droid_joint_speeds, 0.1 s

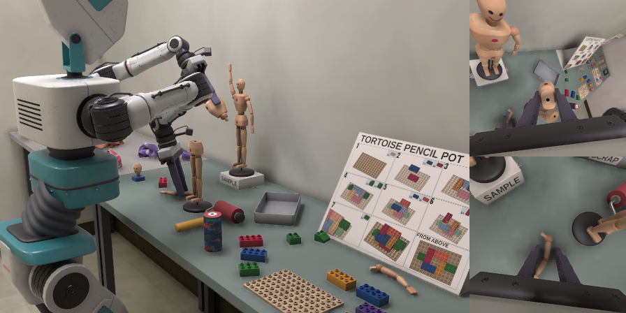R joints 100 -8 -118 82 -86 74 138, 443 33 23, 17 -20 -97, -76 -65 0, 39. L joints 97 22 -71 76 111 -75 42, 534 -46 324, 7 -66 -75, -27 -73 62, 37. Torso joints 296. Base. Camera -543 -1381 576, 64 73 -24, 75 -66 -1

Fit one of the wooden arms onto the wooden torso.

[-0.04, 0.00, -0.03, -0.04, -0.03, -0.03, -0.02, 1.00, 0.00, 0.00, 0.00, -0.01, 0.00, 0.00, 0.00, 1.00, 0.000, 0.000, 0.000, 0.00]
